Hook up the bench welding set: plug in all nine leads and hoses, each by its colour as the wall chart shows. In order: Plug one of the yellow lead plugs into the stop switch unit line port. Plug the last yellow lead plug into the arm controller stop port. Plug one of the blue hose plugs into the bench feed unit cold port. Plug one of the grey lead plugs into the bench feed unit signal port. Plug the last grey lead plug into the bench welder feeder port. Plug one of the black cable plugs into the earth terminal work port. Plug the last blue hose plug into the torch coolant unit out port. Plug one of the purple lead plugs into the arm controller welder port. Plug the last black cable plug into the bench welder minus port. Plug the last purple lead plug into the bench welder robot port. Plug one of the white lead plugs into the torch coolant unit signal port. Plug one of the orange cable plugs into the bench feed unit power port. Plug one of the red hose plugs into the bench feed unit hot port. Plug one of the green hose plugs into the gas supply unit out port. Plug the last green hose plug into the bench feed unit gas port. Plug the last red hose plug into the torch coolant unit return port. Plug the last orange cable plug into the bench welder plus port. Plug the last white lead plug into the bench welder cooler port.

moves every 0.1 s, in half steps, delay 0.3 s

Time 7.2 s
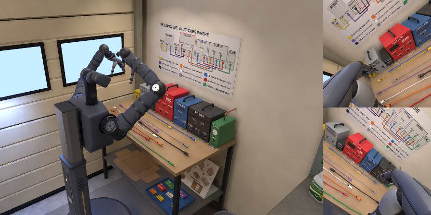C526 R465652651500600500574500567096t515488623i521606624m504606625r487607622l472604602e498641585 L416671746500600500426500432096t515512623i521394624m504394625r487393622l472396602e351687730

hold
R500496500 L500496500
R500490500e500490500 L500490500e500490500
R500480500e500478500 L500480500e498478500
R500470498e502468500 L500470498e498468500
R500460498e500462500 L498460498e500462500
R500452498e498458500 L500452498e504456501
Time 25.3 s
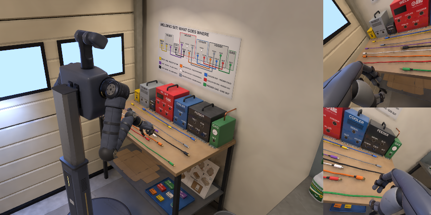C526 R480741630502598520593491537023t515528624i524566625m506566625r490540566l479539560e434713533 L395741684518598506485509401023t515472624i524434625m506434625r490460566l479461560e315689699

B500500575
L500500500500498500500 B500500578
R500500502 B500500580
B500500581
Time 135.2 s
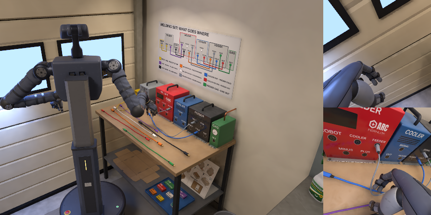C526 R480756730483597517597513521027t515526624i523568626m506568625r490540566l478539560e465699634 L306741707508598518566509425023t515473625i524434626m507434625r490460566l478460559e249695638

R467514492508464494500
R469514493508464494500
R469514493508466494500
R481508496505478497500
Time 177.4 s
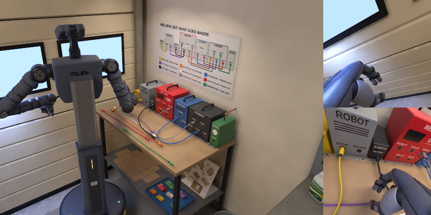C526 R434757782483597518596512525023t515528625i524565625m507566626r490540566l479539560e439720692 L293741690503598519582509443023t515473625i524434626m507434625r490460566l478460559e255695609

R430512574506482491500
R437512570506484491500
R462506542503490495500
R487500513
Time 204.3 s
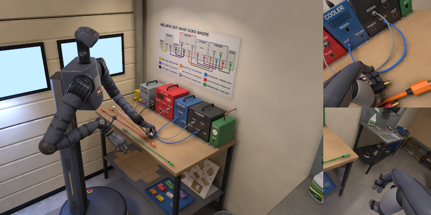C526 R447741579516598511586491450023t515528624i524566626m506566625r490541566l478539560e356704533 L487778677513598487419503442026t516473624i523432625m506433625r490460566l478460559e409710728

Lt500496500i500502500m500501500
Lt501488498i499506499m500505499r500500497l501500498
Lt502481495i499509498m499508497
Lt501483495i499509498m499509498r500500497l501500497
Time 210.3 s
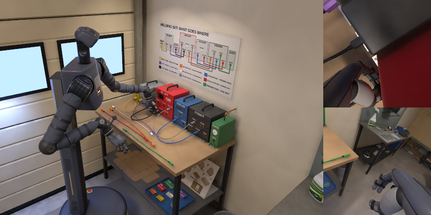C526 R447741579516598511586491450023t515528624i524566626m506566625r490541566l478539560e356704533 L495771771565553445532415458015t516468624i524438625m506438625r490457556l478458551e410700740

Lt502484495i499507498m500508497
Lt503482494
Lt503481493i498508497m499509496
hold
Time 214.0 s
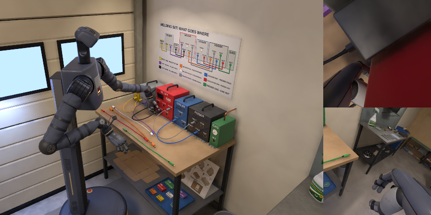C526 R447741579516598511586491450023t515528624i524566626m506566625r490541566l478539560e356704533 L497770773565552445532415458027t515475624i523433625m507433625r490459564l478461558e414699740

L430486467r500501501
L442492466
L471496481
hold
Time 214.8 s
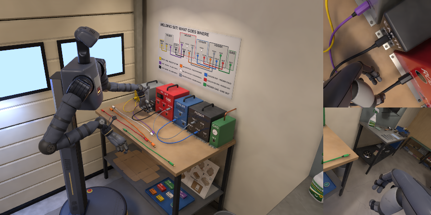C526 R447741579516598511586491450023t515528624i524566626m506566625r490541566l478539560e356704533 L481766768565552445532415457026t515474624i524433625m507433625r490460566l479461560e390701742

L505496468514528509500t500495499i499503499m500502500l500500499
L509494463516532510500t500499500i500501500l500499500
L509494461517532508500t500494498i499503499m499503499r500500499l500500499
L509494461517534506500t500501500i500499500m500499500r500500501l501500500
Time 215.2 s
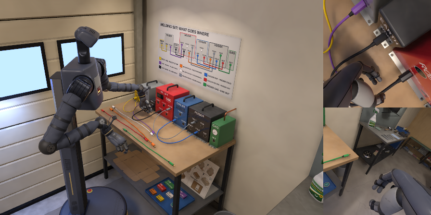C526 R447741579516598511586491450023t515528624i524566626m506566625r490541566l478539560e356704533 L481766765558557442530419450024t515473624i524434625m507433625r490460566l479461559e390700743

L507494463517534506500t500502501m500500501
L505496460519532504500r500500501
L507496461520532503500
L507496461518532502500
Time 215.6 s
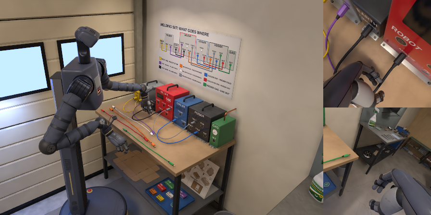C526 R447741579516598511586491450023t515528624i524566626m506566625r490541566l478539560e356704533 L482765756539568438519428433022t515471624i523435625m506434625r490460566l479461559e392699744

L507494461518532502500
L505494460518532500500
L505496460519532498500
L505496460517532498500
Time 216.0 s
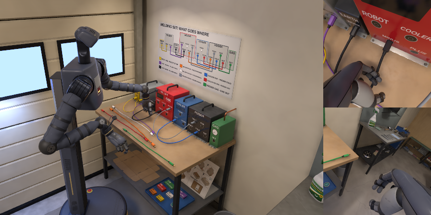C526 R447741579516598511586491450023t515528624i524566626m506566625r490541566l478539560e356704533 L482764747523578441502439421023t515473625i524434625m506435626r490460566l479461559e392698745

L505494460517534496500
L505496460518534494500
L506498458518532494500
L506496458516532493500
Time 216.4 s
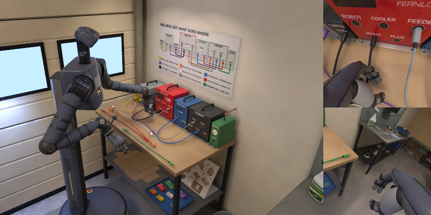C526 R447741579516598511586491450023t515528624i524566626m506566625r490541566l478539560e356704533 L483764739510585448480451415023t515473625i524434625m506435626r490460566l479461559e393697746

L503496460516532491500
L503496460515532489500
L503496460515532489500e497494505
L503496460515532489500
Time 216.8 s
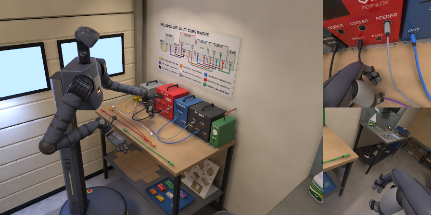C526 R447741579516598511586491450023t515528624i524566626m506566625r490541566l478539560e356704533 L484763730503591459457464417023t515473625i524434625m506435626r490460566l479461559e392698745

L503496460513532487500
L501498459511532486500
L501498459511532486500
L501496459511532486500
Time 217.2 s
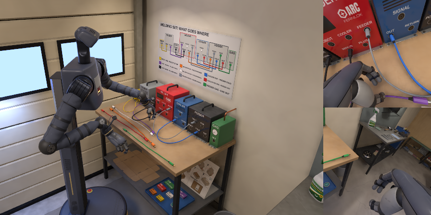C526 R447741579516598511586491450023t515528624i524566626m506566625r490541566l478539560e356704533 L484762721503595469435478428023t515473625i524434625m506435626r490460566l479461559e391697746

L503496460510532484500
L503498462508534483500
L500500465507530485500
L501498478504518491500
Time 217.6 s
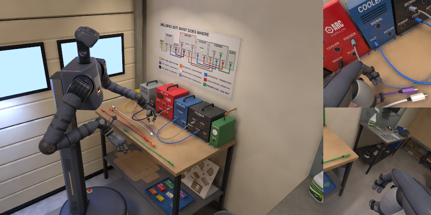C526 R447741579516598511586491450023t515528624i524566626m506566625r490541566l478539560e356704533 L485762713506597476417492445023t515473625i524434625m506435626r490460566l479461559e390697746

L500498492
hold
hold
L489520520509508504500
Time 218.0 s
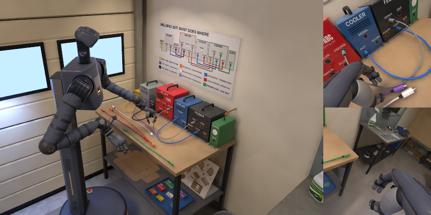C526 R447741579516598511586491450023t515528624i524566626m506566625r490541566l478539560e356704533 L485762708510597478409500458023t515473625i524434625m506435626r490460566l479461559e389697746

L480542534519516506500
L483558529517514506500
L491564512
L497554503504502501500
L500538498
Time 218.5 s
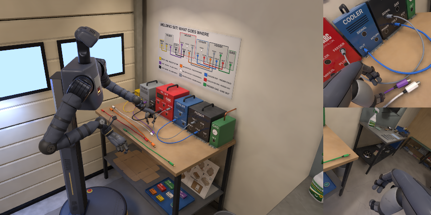C526 R447741579516598511586491450023t515528624i524566626m506566625r490541566l478539560e356704533 L482768713505599486406500465023t515473625i524434625m506435626r490460566l479461559e389696747

L507520487500500500500
L515506473e516514485
L518502465m500499500e520516484
L521502464
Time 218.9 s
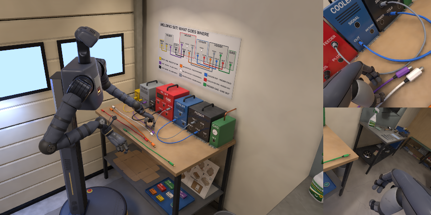C526 R447741579516598511586491450023t515528624i524566626m506566625r490541566l478539560e356704533 L482778713504599489406500466023t515473625i524434625m506435625r490460566l479461559e389700742

L518502465m500498501
L514502466m500497501
L512500468
L511502472
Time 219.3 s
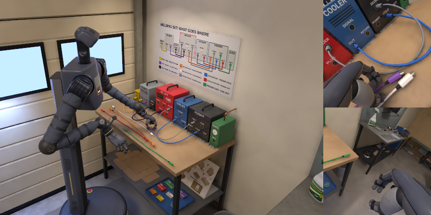C526 R447741579516598511586491450023t515528624i524566626m506566625r490541566l478539560e356704533 L486778706504599488406500466023t515473625i524434625m506436625r490460566l479461559e393704738

L509504479
L505504487
L501504494
Lm501497502
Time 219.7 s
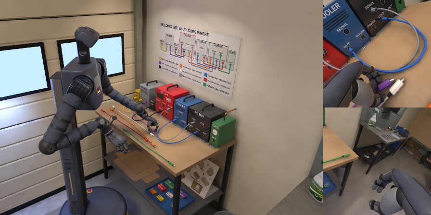C526 R447741579516598511586491450023t515528624i524566626m506566625r490541566l478539560e356704533 L488778700504599488406500466023t515473625i524434625m506434625r490460566l479461559e395707735

L500504498
hold
hold
Lt500498500m500498502
Lt500494500i500503501m500503501
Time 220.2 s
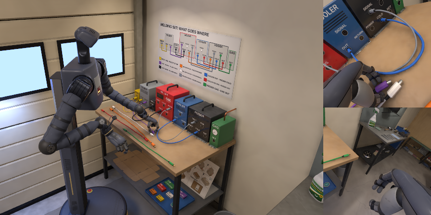C526 R447741579516598511586491450023t515528624i524566626m506566625r490541566l478539560e356704533 L489778699504599489406500466023t515473625i524434625m506435625r490460566l479461559e396708734

Lm500504501
Lt500494500i500505500m500505500
Lt500495500i500507500m500505500
Lt500500499m500500501
L496506501t500492497i499504498m500503499r500500499
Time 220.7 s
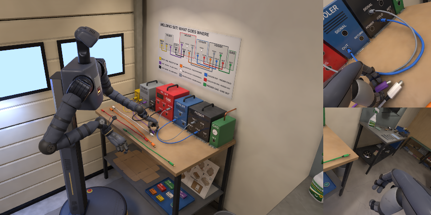C526 R447741579516598511586491450023t515528624i524566626m506566625r490541566l478539560e356704533 L490778699505599489406501466015t515467625i524436626m506438625r490460566l479461559e396708733

Lt501483495i499508497m499507497r500500497l500499498
Lt502476492i498511496m499511496l500500497
Lr500500497
Lr500500497l501500498
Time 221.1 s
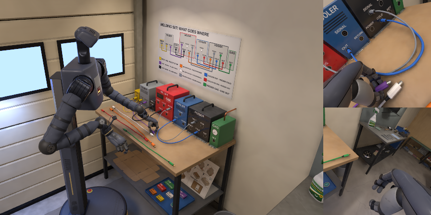C526 R447741579516598511586491450023t515528624i524566626m506566625r490541566l478539560e356704533 L490778698505599488406501466012t515467624i524440626m506440625r490460566l479461559e396708734

Lr500500497l501499498
Lr500500497l501499498
Lr500500497l500500498
L498494502
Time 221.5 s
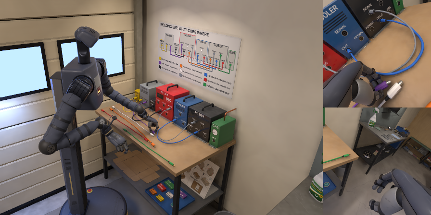C526 R447741579516598511586491450023t515528624i524566626m506566625r490541566l478539560e356704533 L490778698505599488406501466010t514466625i524440626m506440625r490460562l479461556e396708734

L498474502r500499497l500500498
L493444503
L480422506
L459416509500498500500r499499499l500499499e475460546
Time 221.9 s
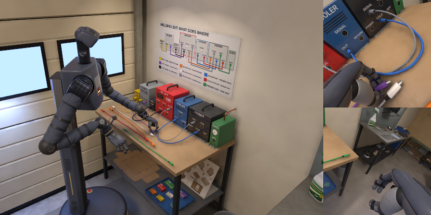C526 R447741579516598511586491450023t515528624i524566626m506566625r490541566l478539560e356704533 L489777698504599488406500466010t514466625i524440626m506440625r490460559l479460553e396707735

L436424512500496502500e462452551
L425434524499488504500e452450547
L422446535497476505500r500498499l500499499e448450539
L431458542496468507500
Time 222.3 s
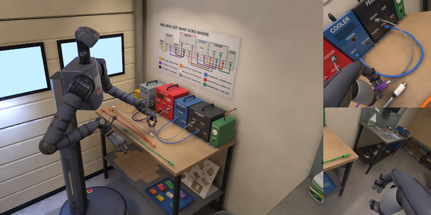C526 R447741579516598511586491450023t515528624i524566626m506566625r490541566l478539560e356704533 L483761700505599488406500465010t514466625i524440626m506440626r490459557l479459551e390699744

L442470546496464507500
L454480547496464507500
L463486547494464509500
L471488545494462509500
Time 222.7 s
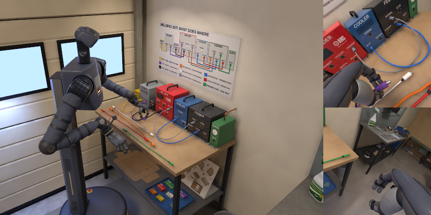C526 R447741579516598511586491450023t515528624i524566626m506566625r490541566l478539560e356704533 L467750708503599487415496448010t514466625i524440626m506440626r490457556l478458551e379689751

L478492544494462507500
L482494543494464507500e487492501
L488496544494464507500e493494503
L492498543493464505500
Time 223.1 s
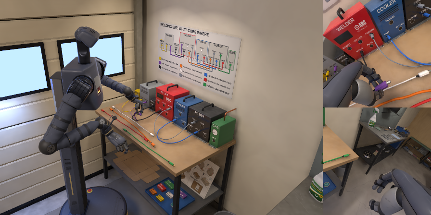C526 R447741579516598511586491450023t515528624i524566626m506566625r490541566l478539560e356704533 L460746716502599484430489429010t514466625i524440626m506440626r490457556l478458550e375686752

L496498542493464505500
L499498541493464505500
L503500540491464504500
L505502540491464502500
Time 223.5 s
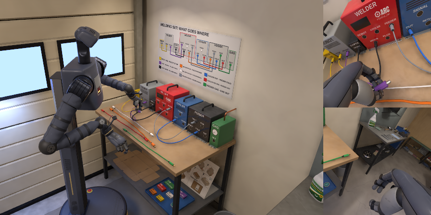C526 R447741579516598511586491450023t515528624i524566626m506566625r490541566l478539560e356704533 L457745727504597478456482412010t514466625i524440626m506440626r490457556l478458550e372686752

L507502541491464502500
L508502539491464502500e512514494
L509502539491464502500
L511504542492464500500
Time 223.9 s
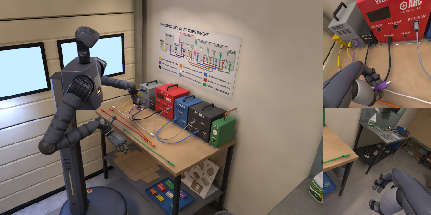C526 R447741579516598511586491450023t515528624i524566626m506566625r490541566l478539560e356704533 L458746736508596473482475405010t514466625i524440626m506440626r490457556l478458550e372690749

L513504542492464500500
L515504540492464498500
L517504543492464498500
L523506544492466498500
